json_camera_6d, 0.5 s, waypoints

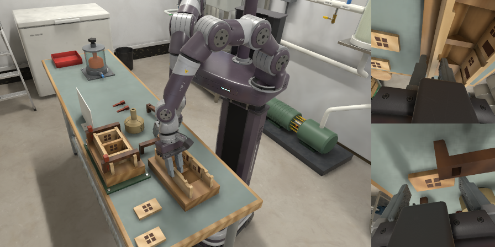R -90 30 1251, -24 53 81, -86 28 -43, 94. L -36 164 961, 13 91 39, 82 -32 47, 26. Base. Camera 782, 3 -81 -58
{"right": {"position": [-0.090, 0.030, 1.251], "rotation": [0.457, 0.802, -0.384, -0.856, 0.279, -0.434], "gripper": 0.094}, "left": {"position": [-0.036, 0.164, 0.961], "rotation": [-0.554, -0.262, 0.790, 0.823, -0.316, 0.472], "gripper": 0.026}, "base": [0.000, 0.000, 0.000]}

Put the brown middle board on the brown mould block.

{"right": {"position": [-0.094, 0.037, 1.261], "rotation": [0.456, 0.801, -0.389, -0.857, 0.276, -0.436], "gripper": 0.059}, "left": {"position": [-0.039, 0.111, 0.945], "rotation": [-0.740, -0.278, 0.612, 0.672, -0.279, 0.686], "gripper": 0.026}, "base": [0.000, 0.000, 0.000]}
